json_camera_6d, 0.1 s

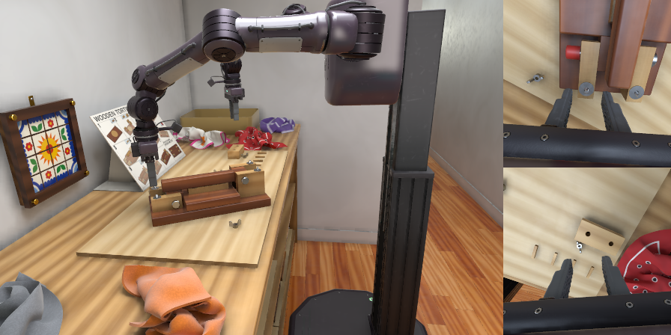R -71 -211 1468, 4 95 32, -32 -29 90, 38. L -288 35 1033, 4 95 32, 31 29 -90, 38. Base. Camera 1279, -4 -95 -32
{"right": {"position": [-0.071, -0.211, 1.468], "rotation": [-0.947, 0.140, -0.288, -0.317, -0.289, 0.903], "gripper": 0.038}, "left": {"position": [-0.288, 0.035, 1.033], "rotation": [0.949, -0.138, 0.284, 0.313, 0.294, -0.903], "gripper": 0.038}, "base": [0.000, 0.000, 0.000]}

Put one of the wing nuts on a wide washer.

{"right": {"position": [-0.071, -0.211, 1.468], "rotation": [-0.948, 0.139, -0.288, -0.317, -0.291, 0.903], "gripper": 0.038}, "left": {"position": [-0.274, 0.006, 1.014], "rotation": [0.949, -0.140, 0.283, 0.313, 0.293, -0.904], "gripper": 0.032}, "base": [0.000, 0.000, 0.000]}
